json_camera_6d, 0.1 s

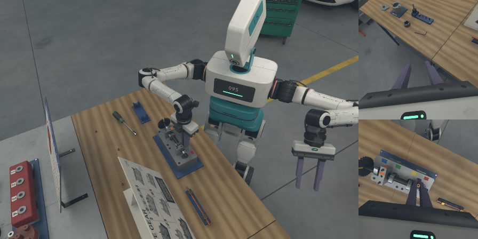R 29 113 1113, 5 67 74, 68 52 -52, 9. L 479 249 873, -2 98 22, -96 -9 27, 50. Base. Camera 1025, -5 -68 -73
{"right": {"position": [0.029, 0.113, 1.113], "rotation": [0.728, -0.530, 0.435, 0.684, 0.516, -0.516], "gripper": 0.009}, "left": {"position": [0.479, 0.249, 0.873], "rotation": [-0.284, 0.205, -0.937, -0.958, -0.086, 0.272], "gripper": 0.050}, "base": [0.000, 0.000, 0.000]}

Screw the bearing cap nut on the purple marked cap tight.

{"right": {"position": [0.031, 0.113, 1.113], "rotation": [0.960, -0.235, 0.148, 0.274, 0.700, -0.659], "gripper": 0.000}, "left": {"position": [0.480, 0.249, 0.873], "rotation": [-0.284, 0.205, -0.937, -0.958, -0.086, 0.272], "gripper": 0.050}, "base": [0.000, 0.000, 0.000]}
